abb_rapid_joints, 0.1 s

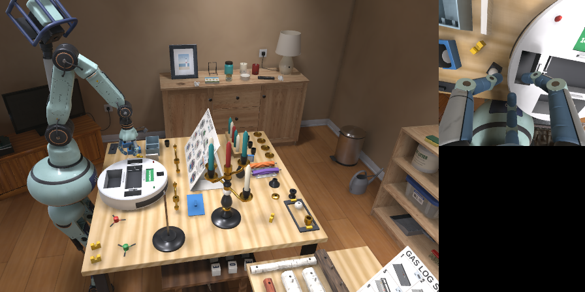R joints -4 7 138 -2 32 115, 310 18 121, -1 -1 -100, -33 -94 2, 38, tips 0 -27 146, 24 14 145, -23 14 145. Torso joints 319. Base. Camera 499 -1490 1080, 16 83 -53, 98 -18 2
MoveAbsJ [-3.9,6.8,138.0,-2.0,31.6,114.9], vmax, fine, tool0;
g_MoveTo 38.1;
Set_thumb [0.0,-26.7,145.6];
Set_index [23.8,13.6,145.5];
Set_middle [-23.4,13.6,145.2];
Set_torso [319.4];
Set_base [0.0,0.0,0.0];

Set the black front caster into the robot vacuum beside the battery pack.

MoveAbsJ [-9.8,7.2,141.3,-2.0,27.8,106.3], vmax, fine, tool0;
g_MoveTo 45.8;
Set_thumb [0.0,-30.6,146.8];
Set_index [27.3,15.3,147.1];
Set_middle [-26.5,15.9,146.8];
Set_base [-0.2,0.1,0.0];
